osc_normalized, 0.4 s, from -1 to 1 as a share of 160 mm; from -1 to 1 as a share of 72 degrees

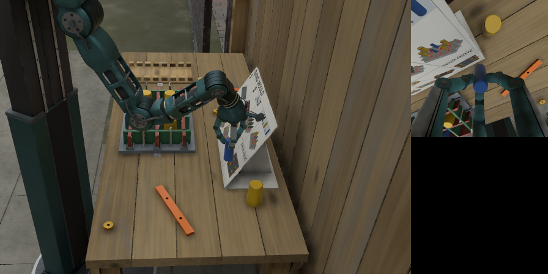R 501 160 189, 2 -1 -100, -50 -86 0, 22, tips 0 -18 152, 18 10 152, -17 10 152. Base. Camera 889 -981 1054, -31 75 -58, 91 41 5

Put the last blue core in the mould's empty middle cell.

[-0.586, 0.403, 0.009, 0.000, 0.004, 0.278, 0.90, 0.000, 0.000, 0.000, 0.000, 0.000, 0.000, 0.000, 0.000, 0.000, 0.000, 0.000, 0.000]
